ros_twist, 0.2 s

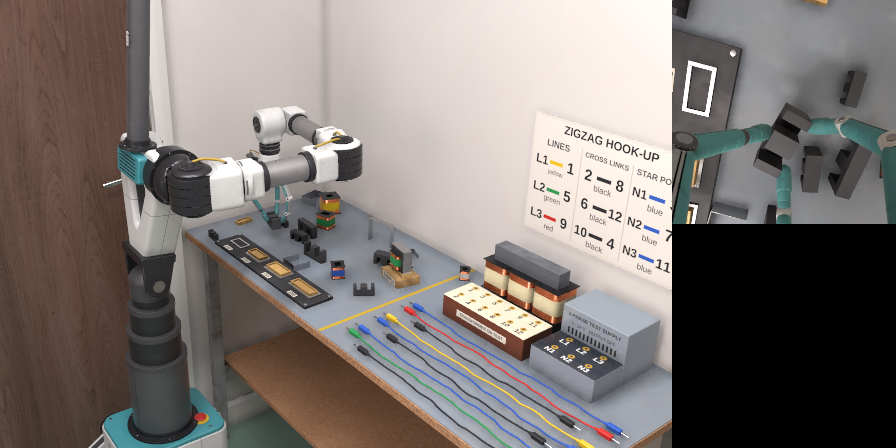R 445 117 873, 3 0 -100, 97 -22 2, 42, tips 0 -19 200, 27 16 200, -27 16 199. Base. Camera -622 -1761 1837, 51 75 -42, 82 -57 0

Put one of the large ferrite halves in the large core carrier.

twist: {linear: {x: -0.091, y: -0.185, z: 0.017}, angular: {x: -0.07, y: -0.13, z: 0.30}}
gripper: {position: 0.027}
thumb: {thumb_x: 0.000, thumb_y: 0.000, thumb_z: 0.000}
index: {index_x: 0.000, index_y: 0.000, index_z: 0.000}
middle: {middle_x: 0.000, middle_y: 0.000, middle_z: 0.000}
cmd_vel: {linear: {x: 0.000, y: 0.000}, angular: {z: 0.00}}
